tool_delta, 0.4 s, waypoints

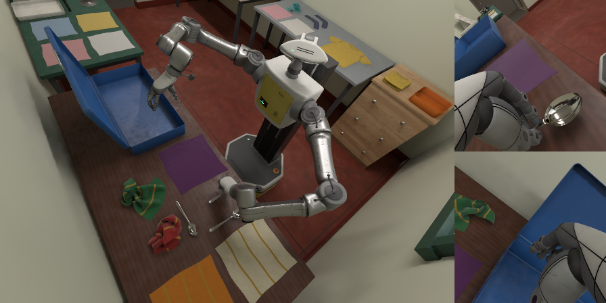R -194 732 711, 0 100 0, -81 0 -58, 104, tips 9 -10 133, 25 112 135, 7 113 135, -11 113 131. L 131 954 378, 0 100 -1, 55 0 -84, 2, tips 17 -41 134, 25 -59 135, 7 -59 135, -11 -46 61. Base. Camera 1776, 12 84 53, 99 -14 0

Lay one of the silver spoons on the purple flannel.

R500500500 L500500488500500500498t501491497i499505498m500505498r500499499 B500500500
